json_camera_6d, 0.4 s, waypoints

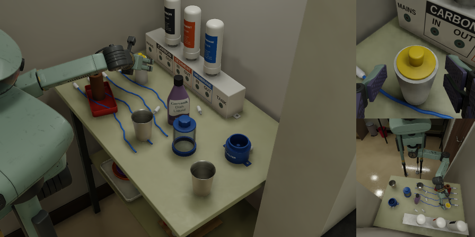R -145 -208 1535, 22 -6 97, 96 19 -21, 74. Base. Camera 963, 0 -74 -67
{"arm": {"position": [-0.145, -0.208, 1.535], "rotation": [0.173, -0.979, -0.104, 0.959, 0.192, -0.208], "gripper": 0.074}, "base": [0.000, 0.000, 0.000]}

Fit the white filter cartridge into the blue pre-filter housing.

{"arm": {"position": [-0.139, -0.209, 1.558], "rotation": [0.173, -0.979, -0.111, 0.959, 0.193, -0.206], "gripper": 0.034}, "base": [0.000, 0.000, 0.000]}
